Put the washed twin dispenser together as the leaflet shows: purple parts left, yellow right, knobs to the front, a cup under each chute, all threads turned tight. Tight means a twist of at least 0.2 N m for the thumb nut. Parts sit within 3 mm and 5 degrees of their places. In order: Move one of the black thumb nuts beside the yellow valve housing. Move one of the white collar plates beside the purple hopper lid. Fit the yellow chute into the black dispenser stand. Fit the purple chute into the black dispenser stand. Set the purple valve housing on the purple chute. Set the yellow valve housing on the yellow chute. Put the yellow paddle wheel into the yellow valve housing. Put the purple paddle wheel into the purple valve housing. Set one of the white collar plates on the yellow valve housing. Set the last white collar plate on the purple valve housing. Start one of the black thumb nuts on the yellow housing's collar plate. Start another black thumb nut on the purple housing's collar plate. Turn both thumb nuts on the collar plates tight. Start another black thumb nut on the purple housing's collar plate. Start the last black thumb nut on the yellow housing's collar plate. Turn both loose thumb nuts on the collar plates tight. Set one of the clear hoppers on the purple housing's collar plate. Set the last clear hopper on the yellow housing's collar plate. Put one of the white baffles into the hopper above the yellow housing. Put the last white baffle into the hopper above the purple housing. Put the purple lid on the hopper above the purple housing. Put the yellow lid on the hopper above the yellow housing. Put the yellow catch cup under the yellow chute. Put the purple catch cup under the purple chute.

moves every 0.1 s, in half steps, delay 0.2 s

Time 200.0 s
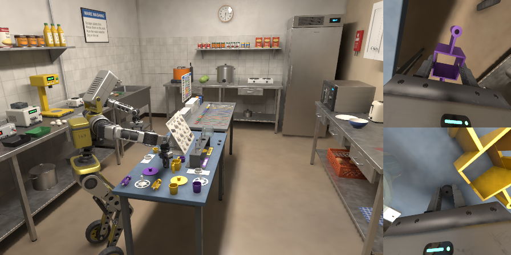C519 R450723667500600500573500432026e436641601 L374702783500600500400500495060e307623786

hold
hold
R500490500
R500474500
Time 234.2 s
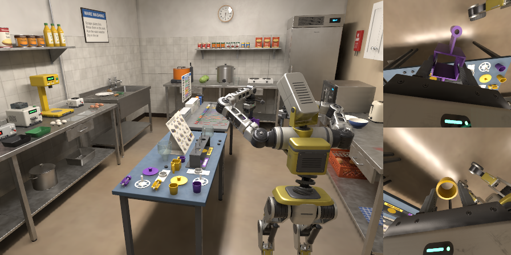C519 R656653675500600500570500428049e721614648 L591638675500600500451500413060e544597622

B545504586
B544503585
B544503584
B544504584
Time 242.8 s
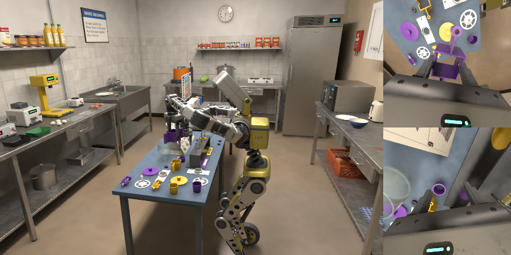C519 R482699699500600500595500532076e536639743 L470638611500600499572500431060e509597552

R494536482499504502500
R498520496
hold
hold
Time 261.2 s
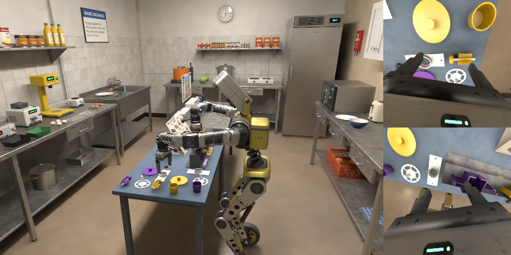C519 R504670661500600500464500593080e525627727 L450699607500600500458500409110e497630556

R514580457499444502500 L469528481500482500500
R514592470500450500500 L482518491500490503500
R512600482500458500500
R510598490499468502500
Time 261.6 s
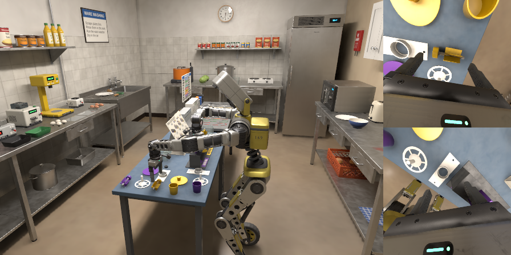C519 R507686649500600500427500568080e522636719 L441707601501600500474500403110e496634558

R508588496499476502500
R503570500500484500500
R500552500500490500500
R500534500
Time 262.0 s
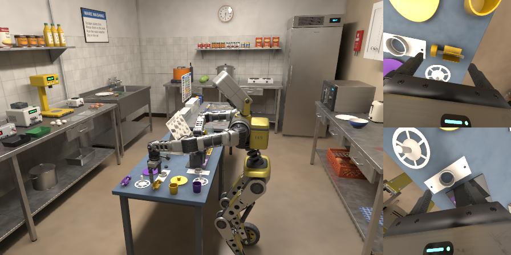C519 R509706647500600500413500550080e522646718 L441707600499600500474500403110e496634558

R500514500500498500500
R500502500
hold
hold
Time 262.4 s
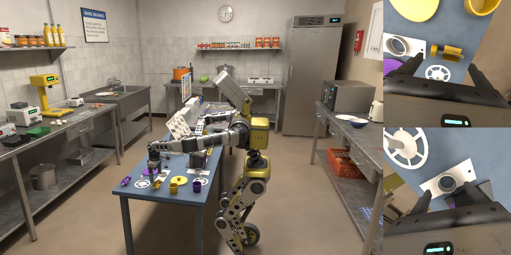C519 R509712647500600500412500547080e523648717 L441707600499600500474500403110e496634558

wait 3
R500510500 L502518497500498497500
R500522500498502499500 L502536494e497512508
R500530500 L501548496e499514507
R500534500 L500550500
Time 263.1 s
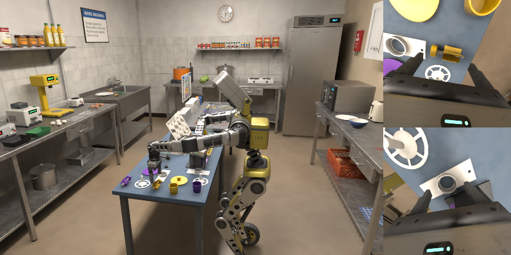C519 R509714647500600500412500547080e523649717 L441710600501600500475500403110e496635559

R501532498 L500548500
R500524500 L500540500
R500512500 L500520500
hold
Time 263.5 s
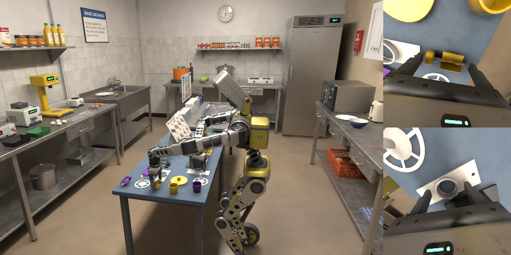C519 R509721647501600500412501548080e524652717 L441720599501600500475500403110e495640561

L500500500
R500498500500500500460 L500500500500500500460
R500498500500500500460 L500500500500500500460
R500500500500500500460 L500500500500500500460
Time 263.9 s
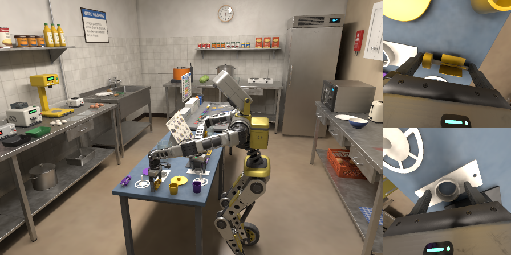C519 R509722647500600500412501548078e524652717 L441722599501600500475500403110e495640561

R500500500500500500490 L500500500500500500490
R500500500500500500490 L500500500500500500490
R500500500500500500490 L500500500500500500490
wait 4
R500482500 L502482501
R501460498 L501464506
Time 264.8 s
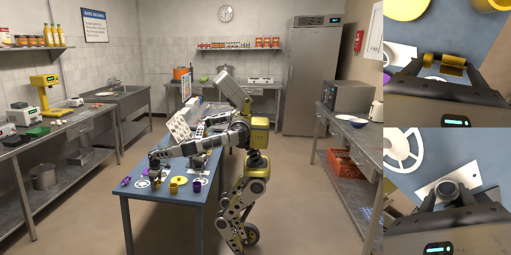C519 R509721647501600500412501548055e524652717 L441722599501600500475500403097e495640561

R510434490 L507450523
R524416483 L520448546
R540402485 L528446571e491466518
R549398496500500500500 L534448589e488468531
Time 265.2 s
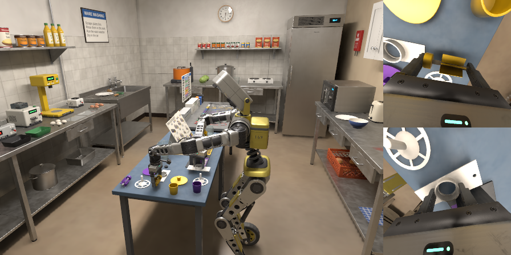C519 R511708645500600499412500548055e522646717 L443712605500600500475500403097e495636560

R552398518 L540450598
R550402537 L540452601
R548410556 L540456601e489474555
R543414568 L540454598
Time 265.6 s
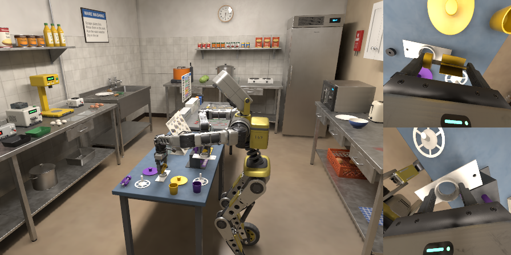C519 R523683650500600499412500548055e522634721 L452700628500600500475500403097e492630569

R539420577503500500500 L540452598
R535426581 L538452594
R529440579 L532456582
R521454570 L528462568e503478551
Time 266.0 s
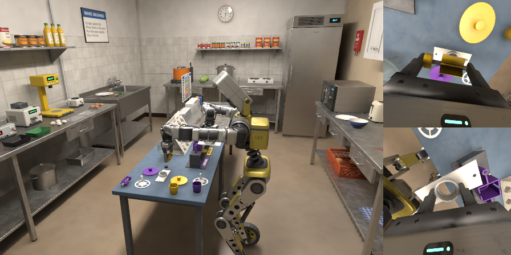C519 R531668664499600500412499548055e530626736 L460691647501600500475500403097e491625583

R515470552 L520474549
R508482535 L512484533
R504492518500500500500 L505492517
hold
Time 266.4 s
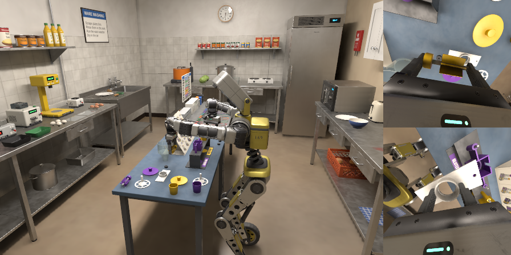C519 R534661676499600500412499547055e539623746 L464685658501600500475500403097e491622592

hold
hold
B500500497
B500500486
B500500471
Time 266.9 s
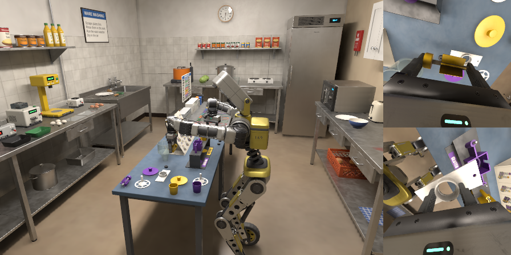C519 R534661677499600500412499548055e540623747 L464684659501600500475500403097e491622593

B500500457
L500498503 B500500446
R502500501 L500498503 B500500437
B500500431
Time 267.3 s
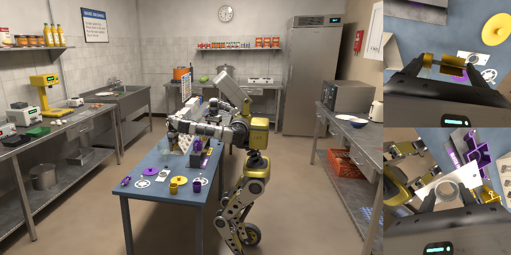C519 R539661682499600500417499556055e554623752 L467684671501600500466500406097e487622606

L502500501 B500500429
B500500430
B500500434
B500500442
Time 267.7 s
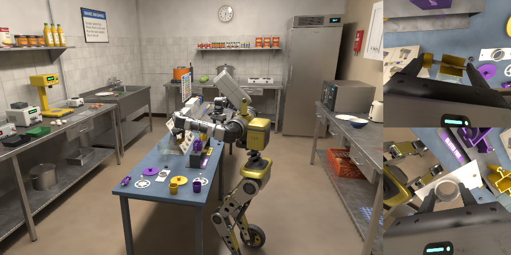C519 R549661692499600500431499572055e579624758 L477684697501600500447500415097e482622629

B500500452
L498500499 B500500464
B500500479
L498500499 B500500493
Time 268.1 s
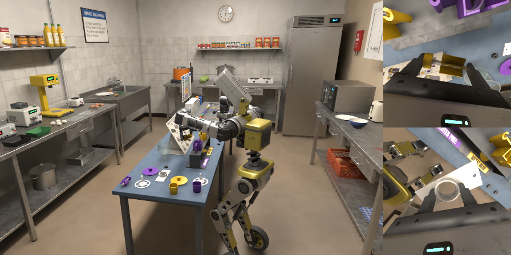C519 R559661699499600500444499583055e598624758 L489684715500600499433500426097e482622645

R497500500 L498500496
hold
hold
hold
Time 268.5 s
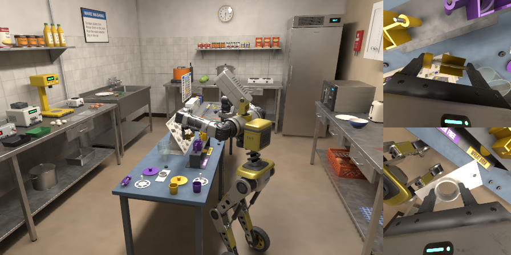C519 R560661699499600500446499584055e599624758 L490684717500600500432500427097e482622646

L506486505500510500500
L514472511500522500500
L528460522500538500500
L544456535500550500500
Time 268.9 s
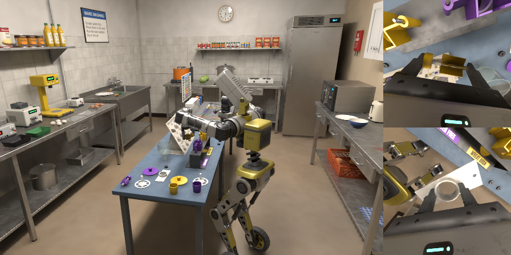C519 R560661699499600500446499584055e599624758 L492681718500600500426500433097e483621647

L559460542500560500500
L568468543502566501500
L572478544502568501500e550490550
L575488544500564500500e554494545
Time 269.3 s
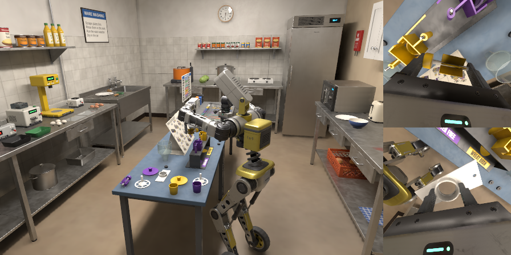C519 R560661699499600500446499584055e599624758 L504673727500600500404500471097e491618656

L570502540500556500500e552504544
L562512534500546500500
L545516523503532500500
L527518514503518500500
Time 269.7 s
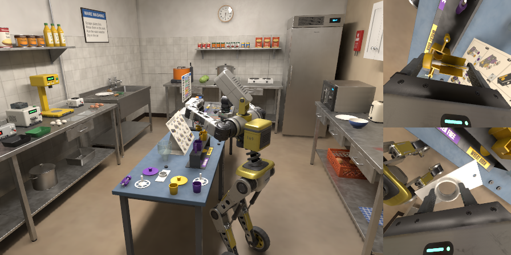C519 R560661699499600500446499584055e599624758 L517672735500600499400500510097e502619666

L511512506500508500500
hold
L500500500500500500500
hold
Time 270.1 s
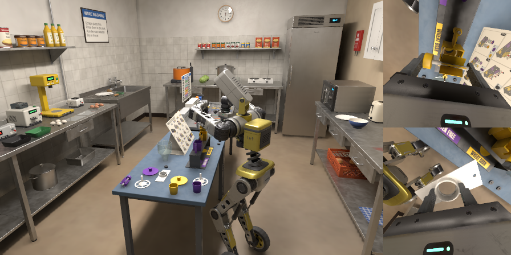C519 R560661699499600500446499584055e599624758 L523675737500600500403500522097e505621668

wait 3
L500510500
L502520501
L502526501
L502528501
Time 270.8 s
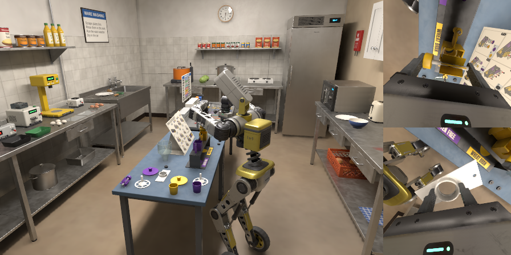C519 R560661699499600500446499584055e599624758 L523677737500600500402500522097e504622668

L502538501
L501546498
L500544500
L500536500
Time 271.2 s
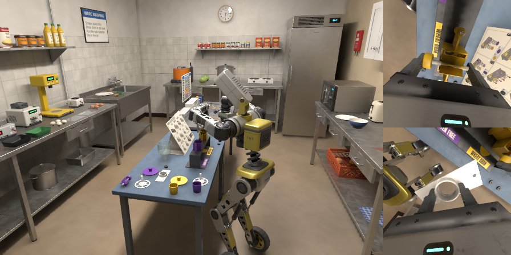C519 R560661699499600500446499584055e599624758 L523684738500600500403500522097e504626668

L500520500
hold
hold
L500500500500500500513
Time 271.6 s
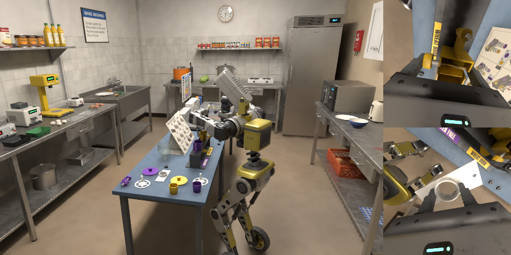C519 R560661699499600500446499584055e599624758 L523690737500600500403500522097e504629668

hold
hold
L500500500
L500490500e500488497
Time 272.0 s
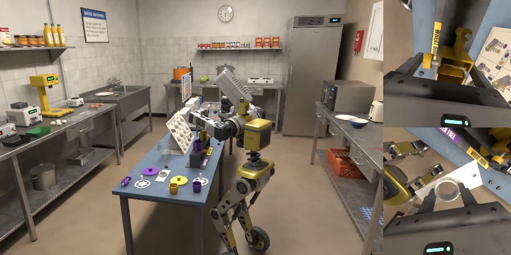C519 R560661699499600500446499584055e599624758 L523690737500600500403500522110e504629668

L500472500e501476498
L498452499500502500500
L497434498
L484432482500506500500
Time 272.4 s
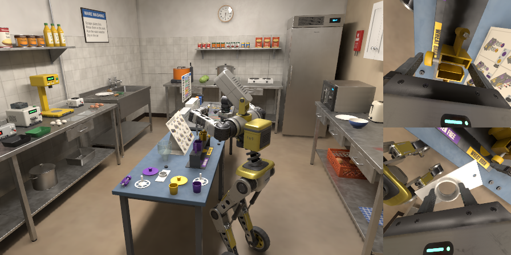C519 R560661699499600500446499584055e599624758 L523685737500600500403500523110e504625668

L463442460500512500500
L440460440500516500500
L427474424497520500500e428480430
L422486418497522500500e430484421
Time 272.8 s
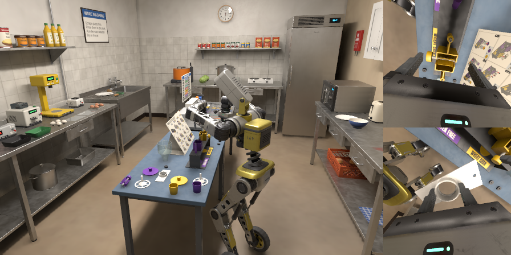C519 R560661699499600500446499584055e599624758 L515672729500600500405499530110e495619660

L419496415497524500500e435494418
L418502417497526500500e442504416
L418506417497526500500e449508413
L418510417496526502500e457508415
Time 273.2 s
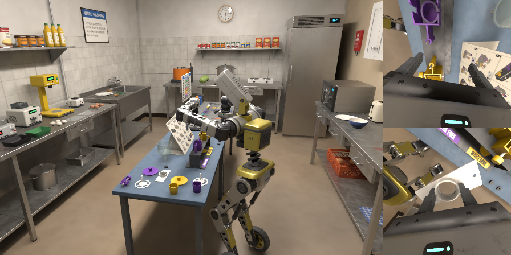C519 R560661699499600500446499584055e599624758 L498670711499600499412499547110e481617642

L417514419495528503500e467508420
L418516420495528503500e472512419
L418516420495528503500e478512421
L417518421495530503500e484510424
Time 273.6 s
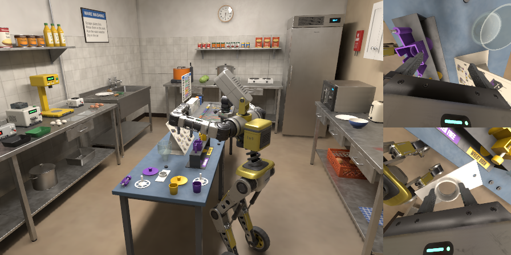C519 R560661699499600500446499584055e599624758 L480673693497600497424500565110e472619623

L417520421495530506500
L417522421494530508500
L417522424494530508500
L417524424494530508500
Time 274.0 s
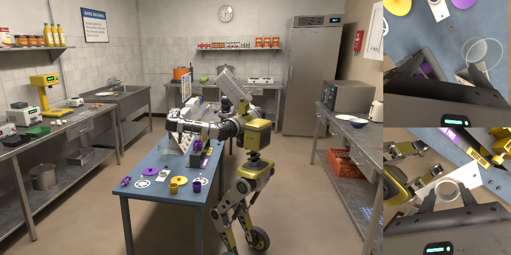C519 R560661699499600500446499584055e599624758 L461677675492600495440499580110e470622607

L417526424495532509500e504510437
L417526424495532509500e507508439
L416526426496530512500e509510443
L415528427496530512500
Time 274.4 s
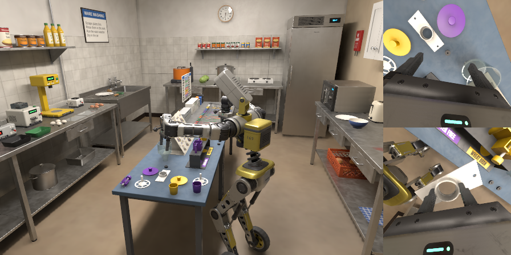C519 R560661699499600500446499584055e599624758 L443683659485599494461500592110e470625593

L415530427497530513500
L415530427497530513500
L415532427497530513500
L415534430499528514500
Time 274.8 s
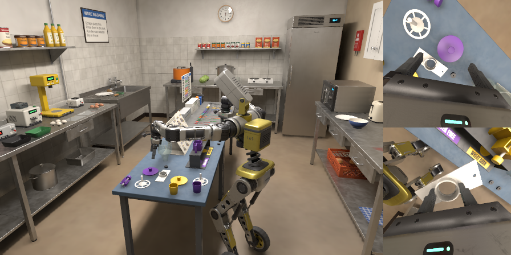C519 R560661699499600500446499584055e599624758 L424690642474597496483500599110e473629582

L415536430500528516500
L415536430500528516500e509512476
L415536433500526516500e506510487
L422536438502524514500e500510497
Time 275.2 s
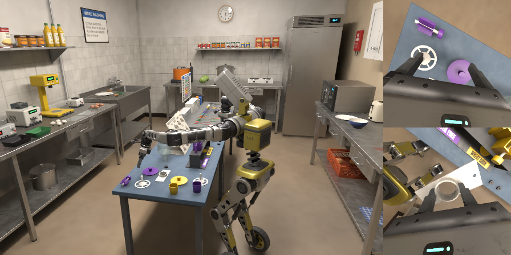C519 R560661699499600500446499584055e599624758 L406697627464593502505500600110e475632575

L433536447503520512500e500516503
L447530463503516512500
L465524477503512510500
L480514489501508506500
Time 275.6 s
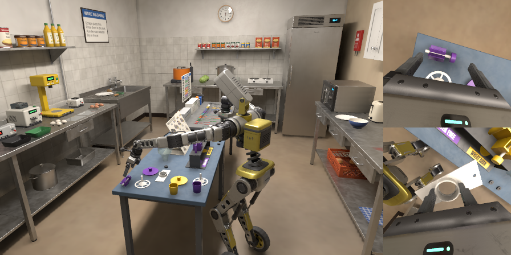C519 R560661699499600500446499584055e599623758 L391705614456589509520500598110e475635576

hold
hold
hold
L500500500
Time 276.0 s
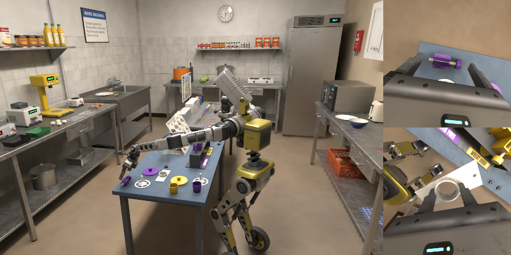C519 R560661699499600500446499584055e599624758 L388707613454588511524500597110e475637576

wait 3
L501518498503496500500
L500534497503492500500
L500546497500494500500
L500550500
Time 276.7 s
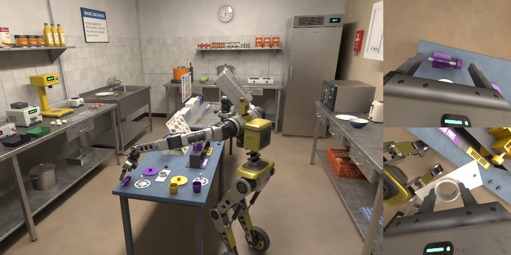C519 R560661699499600500446499584055e599624758 L388711612454588510521499598110e475638577

L500546500
L500536500
L500520500
hold
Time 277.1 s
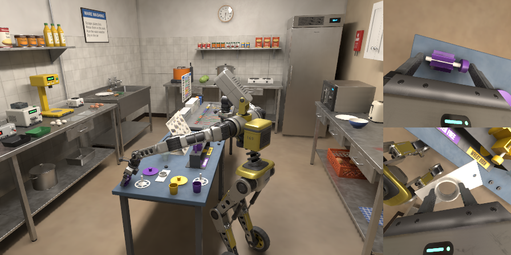C519 R560661699499600500446499584055e599624758 L388720612454588510520500598110e474642581

hold
L500498500500500500460
L500498500500500500460
L500500500500500500460
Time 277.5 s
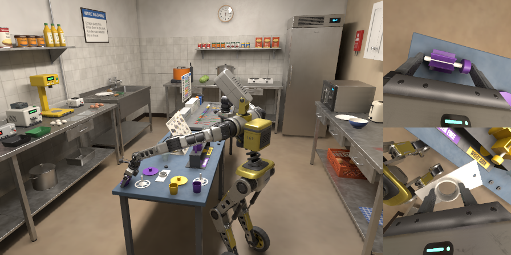C519 R560661699499600500446499584055e599624758 L388721613454588510520500598097e474643581

L500500500500500500490
L500500500500500500490
L500500500500500500490
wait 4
L500480500
L503458505500504500500
L521440522501512498500
